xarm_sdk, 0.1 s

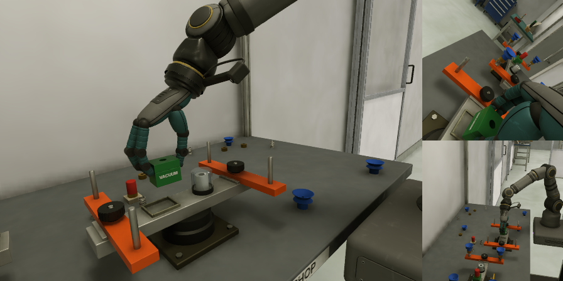R 371 348 132, 0 -1 -100, 12 99 -1, 35, tips 12 16 104, 17 63 105, 3 64 105. Base. Camera 58 506 247, 76 -61 -23, -63 -77 -6
arm.set_servo_cartesian([370.8, 347.5, 132.0, -179.4, 0.1, 173.2])
arm.set_gripper_position(367)
arm.move_thumb(11.9, 15.9, 103.9)
arm.move_index(17.4, 62.9, 105.1)
arm.move_middle(3.4, 63.8, 105.0)
base.move(0.0, 0.0, 0.0)

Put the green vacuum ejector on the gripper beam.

arm.set_servo_cartesian([367.5, 360.6, 113.2, -179.8, 0.1, 179.5])
arm.set_gripper_position(215)
arm.move_thumb(13.1, 34.0, 99.4)
arm.move_index(17.0, 49.4, 102.2)
arm.move_middle(3.6, 57.7, 103.7)
